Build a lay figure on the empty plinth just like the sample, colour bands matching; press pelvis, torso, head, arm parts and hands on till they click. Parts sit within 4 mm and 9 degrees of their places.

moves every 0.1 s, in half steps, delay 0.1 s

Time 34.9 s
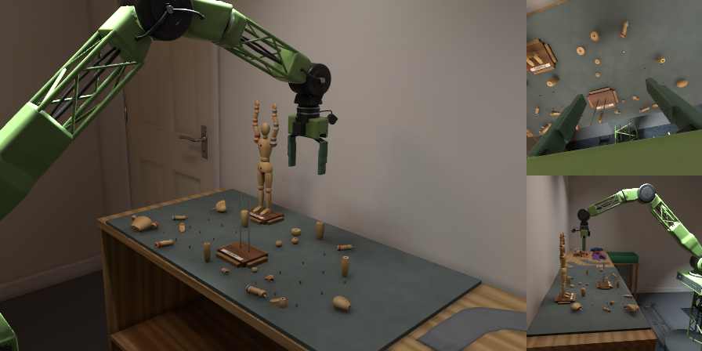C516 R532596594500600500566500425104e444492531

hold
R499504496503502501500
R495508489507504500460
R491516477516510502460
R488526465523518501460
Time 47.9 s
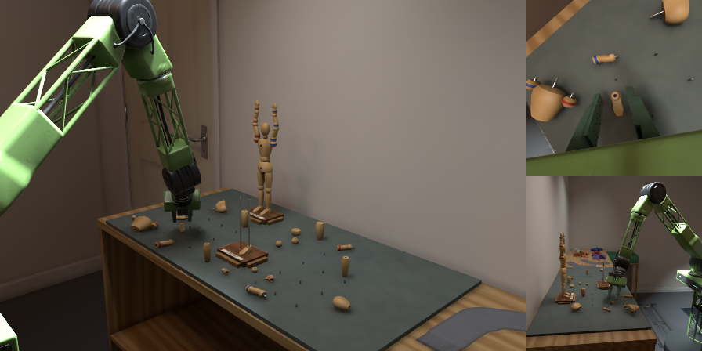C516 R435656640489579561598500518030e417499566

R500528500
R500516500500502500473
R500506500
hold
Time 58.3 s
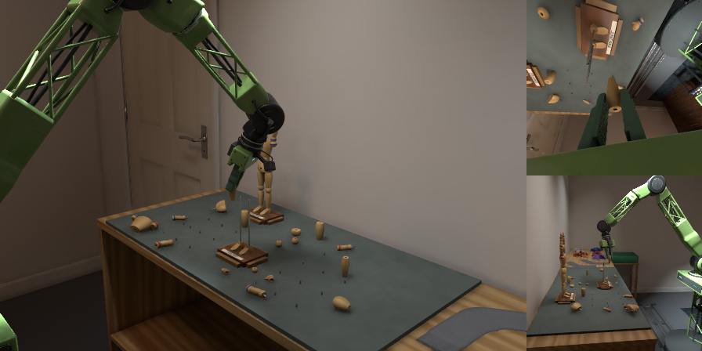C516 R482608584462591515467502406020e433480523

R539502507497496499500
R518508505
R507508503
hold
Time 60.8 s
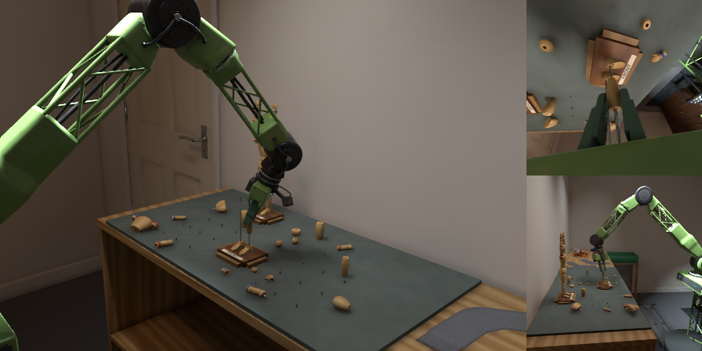C516 R489640586461591513470500405020e450498533

R500532500
R500516500
hold
hold
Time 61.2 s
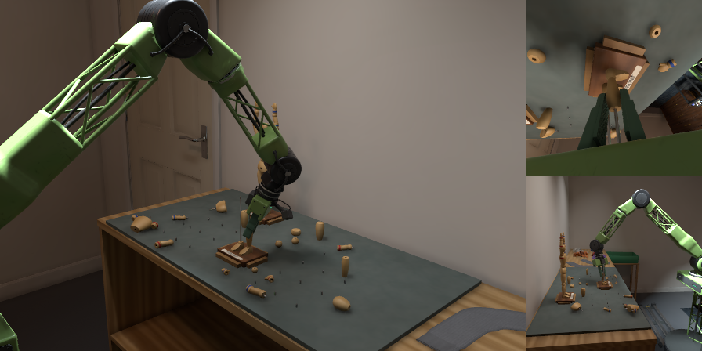C516 R489646586461591513469500405020e451501534

R500502500500500500510
R500502500500500500506
hold
hold
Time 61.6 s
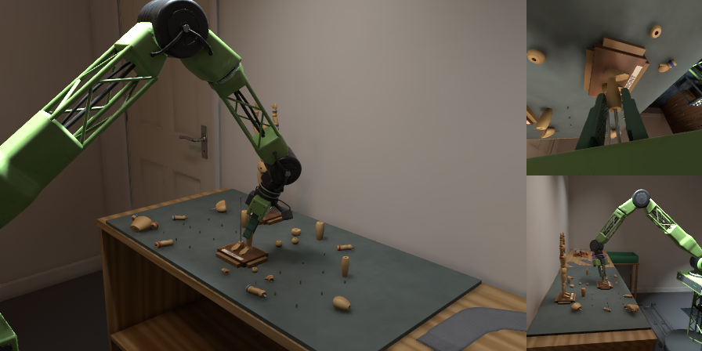C516 R489646586461591513469500405026e451501534

R502496499
R504490499
R509482496499496498500
R519474492501492497500
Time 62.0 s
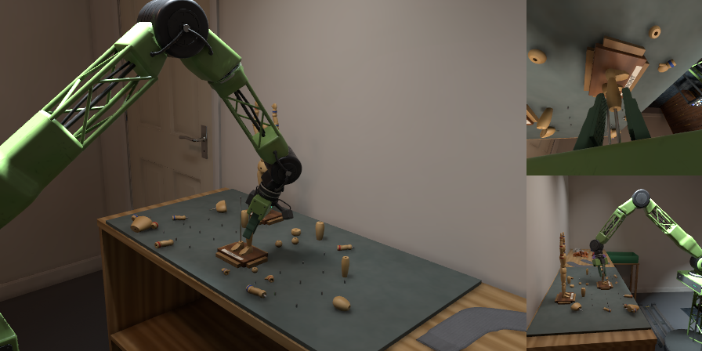C516 R490644585461591513470500405026e451500534

R536470485504480495500
R555472475505464489500
R574482467505444487500
R592492457504426485500
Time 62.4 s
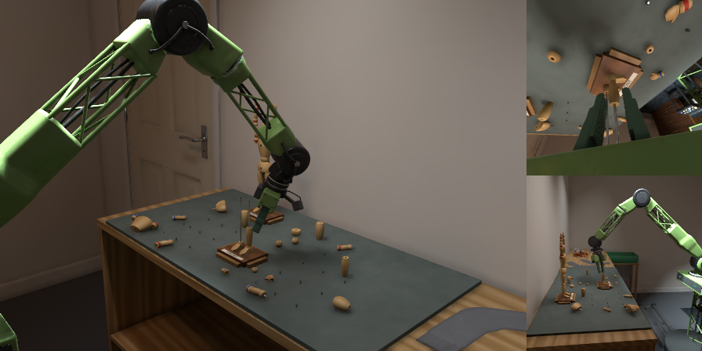C516 R499638581465593507490504401026e453500531

R604502451503414486513
R609506447500410486500
R611508446497408488500
R613510445493408493500
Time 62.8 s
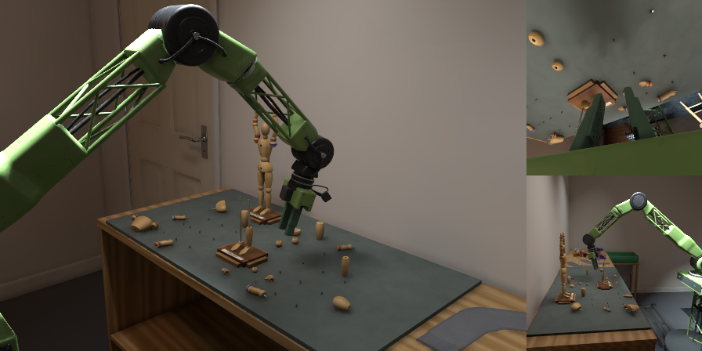C516 R522638571475596490552504415039e461508530

R614512447489408498500
R611512446484410501500
R600514451482420502500
R582518461482436502500
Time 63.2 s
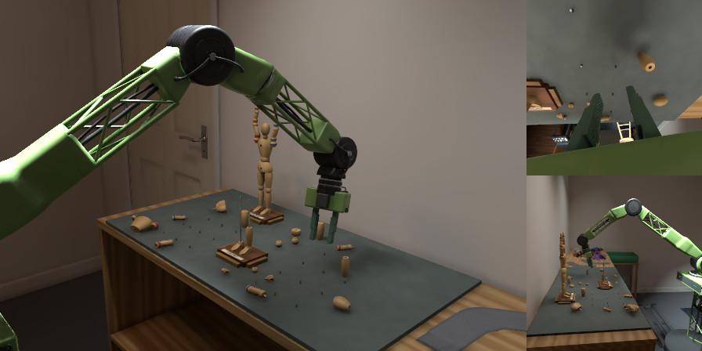C516 R546640559489595470594499465039e469519531

R557518473485456503500
R533514485491474501500
R514508493496488501500
hold
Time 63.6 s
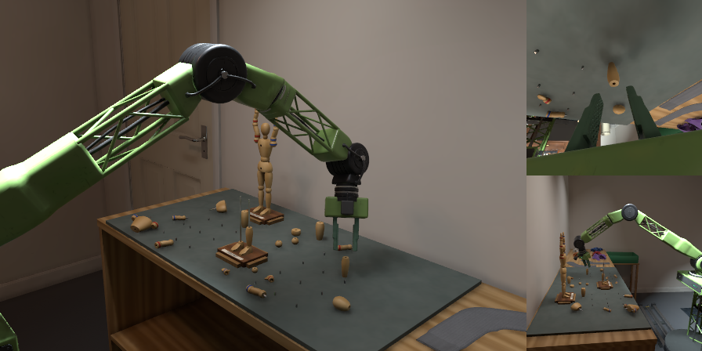C516 R557644554497592460600500493039e473525532

R500502500
hold
hold
R500514500
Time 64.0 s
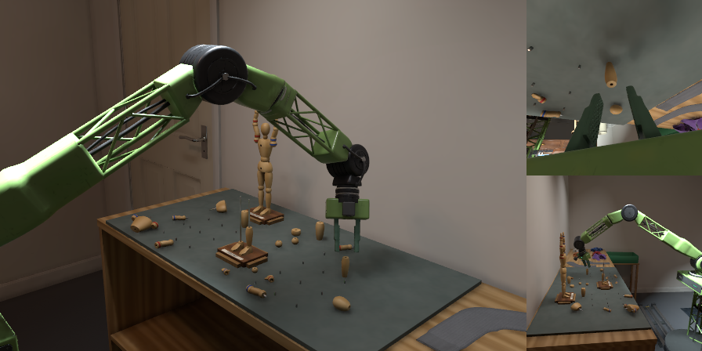C516 R557644554498591459600500494039e473525532

R498530501500500500489
R499546503
R498550501
R500540500
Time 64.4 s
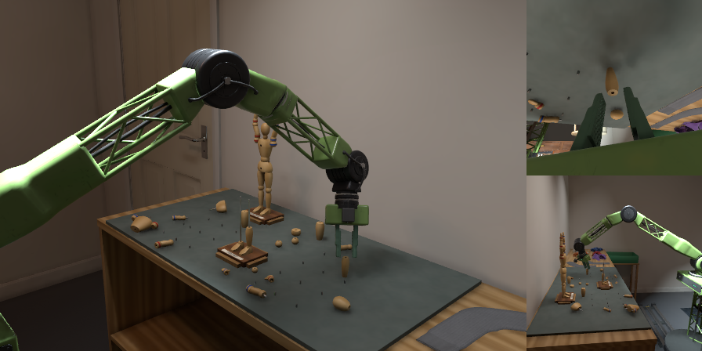C516 R557651554498591459600500494028e475529533

R500522500500500500472
R500506500
hold
R500502500
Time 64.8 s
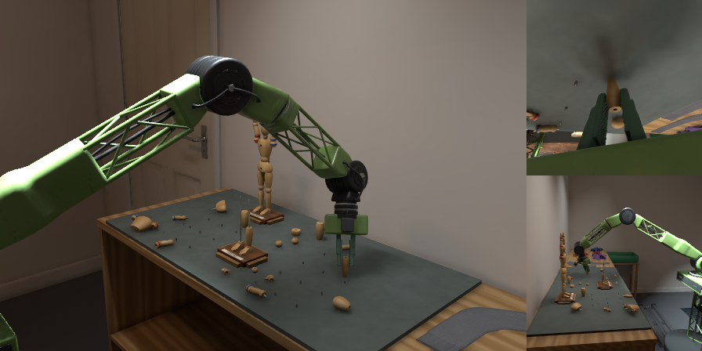C516 R556655554497591459600500494020e476531534

hold
R500494500
R498484501
R489464505502498499500
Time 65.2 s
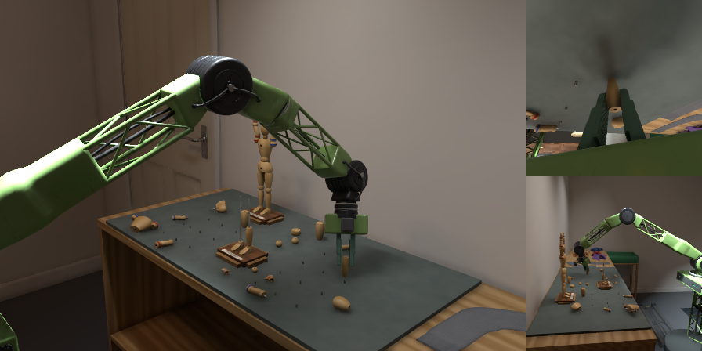C516 R556654554497591459600500494020e475530533

R477448513
R457432522500496500500
R439426532500494500500
R422422541500494500500
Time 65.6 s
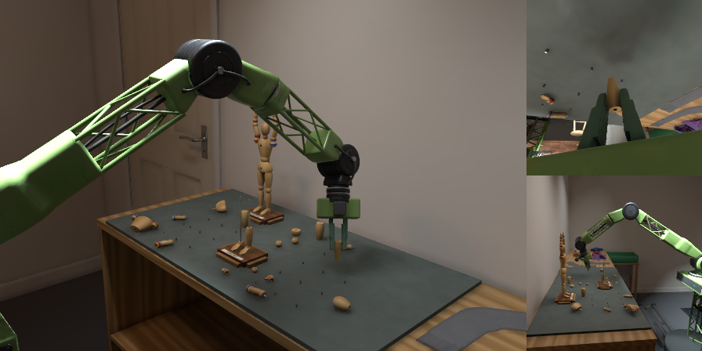C516 R548640559500592460600499497020e466518534

R412424545498492501500
R406432547498490501500
R403434546501490502500
R403436549501490502500
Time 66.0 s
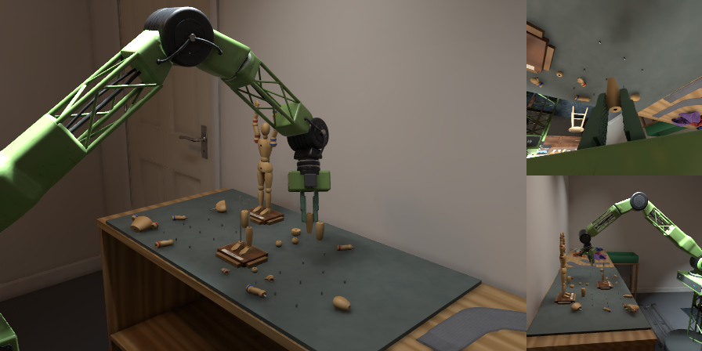C516 R528625569503592460600499504020e449501538

R401440550498490501500
R399442551500490500500
R399446551501490502500
R400454549501488502500
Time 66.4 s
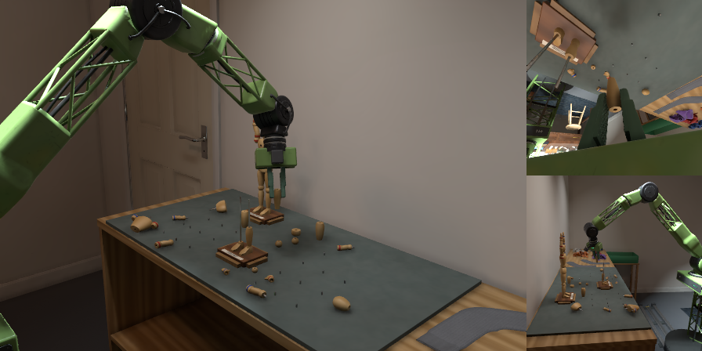C516 R506612579506592460599499512020e432489541

R404466548500488500500
R419480541498490501500
R438494530499492503500
R464504518499496503500
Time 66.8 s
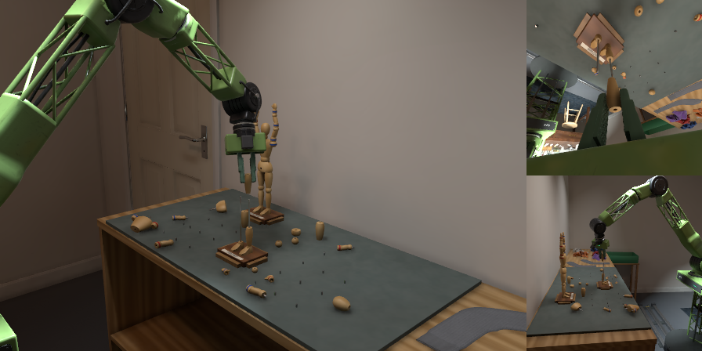C516 R489608588509591461598499520020e420483544

R481506508
R493508504
hold
R500498500500498500500
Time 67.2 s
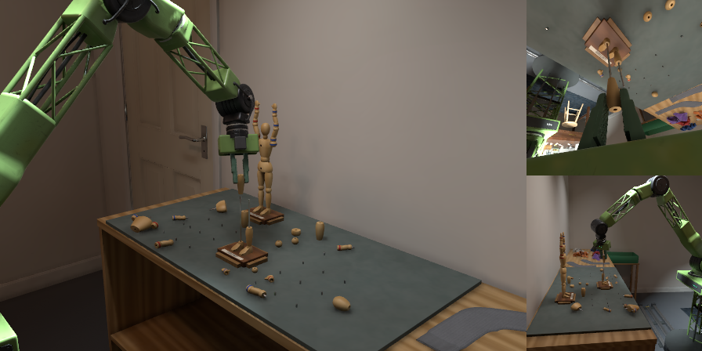C516 R486608589508591460598500521020e419483545

hold
hold
hold
R500504500
R500510500
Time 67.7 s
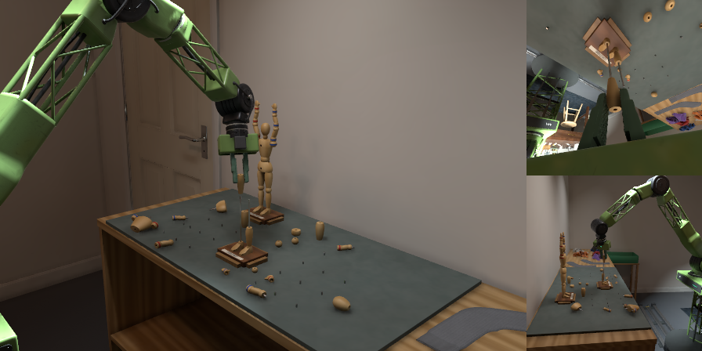C516 R486609589509591460598500522020e419483545

R498512501
R498510501
R500510500
R500510500
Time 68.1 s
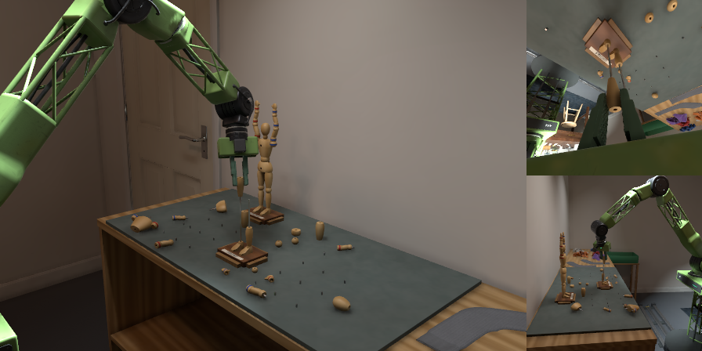C516 R486611589509591460598500522020e419484545

R500506500
hold
hold
R500514500
R500528500
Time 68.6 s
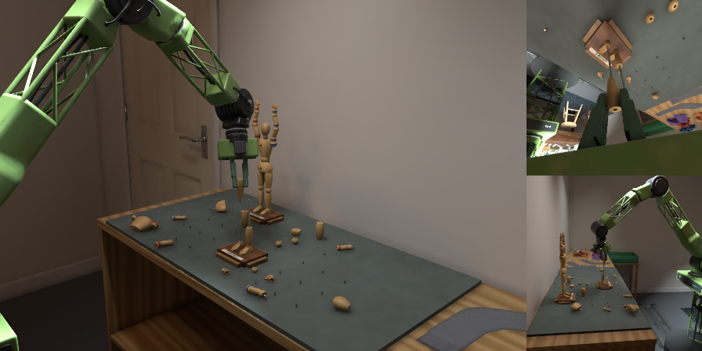C516 R486612589509591460598500522020e420484546

R501550502
R500564500
R500574500
R500574500
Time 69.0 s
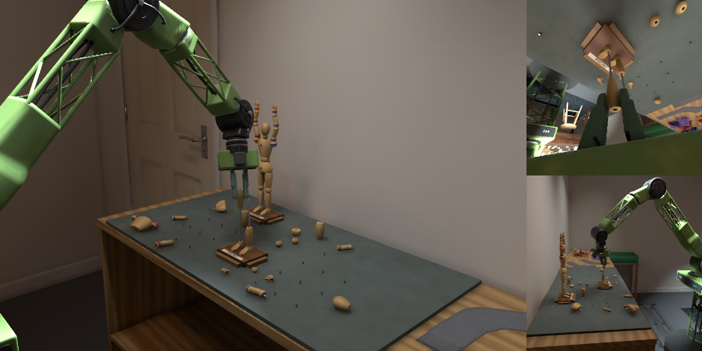C516 R486624589509591460598500521020e424490551

R500574500
R500574500
R500564500
R500552500
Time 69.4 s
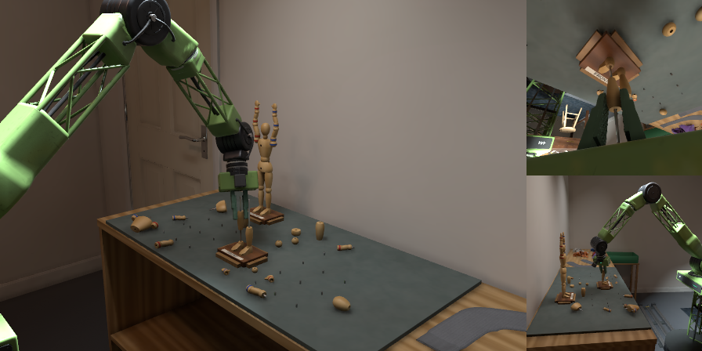C516 R486640589509591460598500522020e429498556

R500532500
R500516500
hold
hold
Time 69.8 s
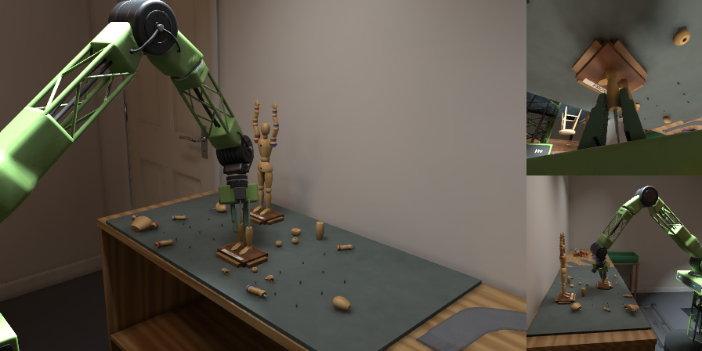C516 R486646589509591460598500522020e430501558

R500502500500500500510
R500502500500500500507
hold
hold
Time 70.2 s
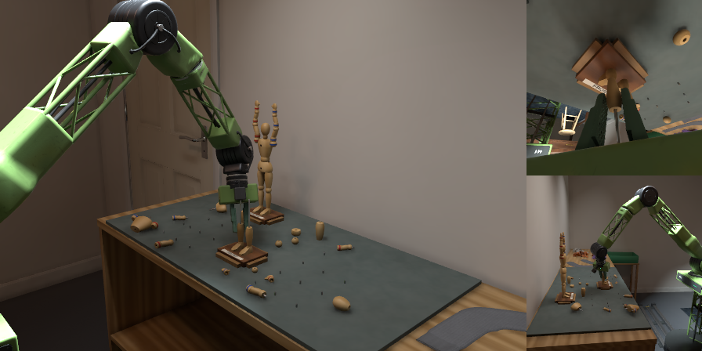C516 R486646589509591460598500522027e430501558

R500498500
R499494503
R497488507
R494478516
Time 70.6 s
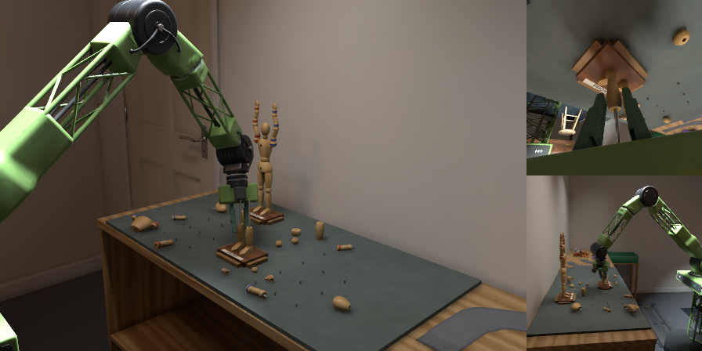C516 R486645590509591460598500522027e430500558

R492470527500498500500
R487470548502496499500
R486478565503494498513
R504496577505494497500
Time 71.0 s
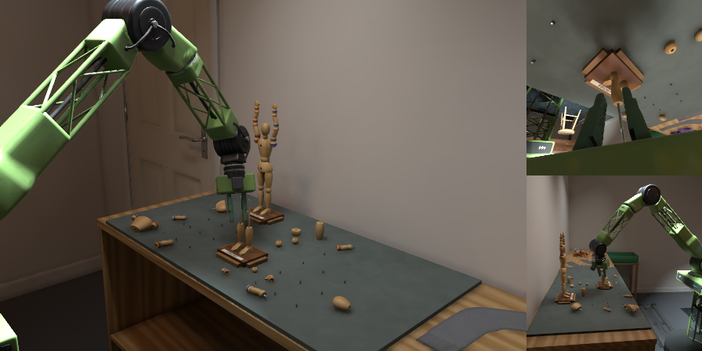C516 R483639600511592462597499524027e425499560

R527514576503494498500
R560532553502498499500
R586540526502502499500
R601542492500506500500
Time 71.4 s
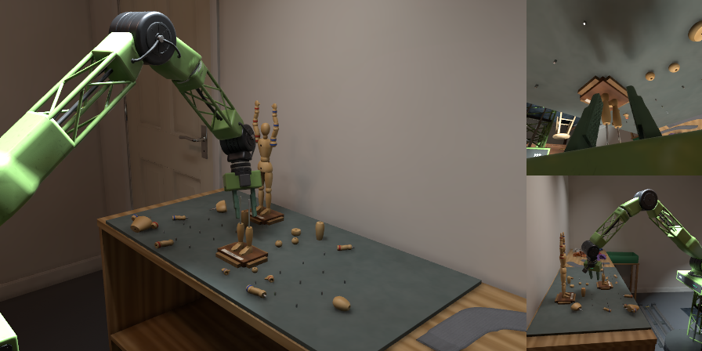C516 R495644612512592463597497526040e431510567

R598542467498506501500
R582536454497506502500
R561528458497506502500
R537520473
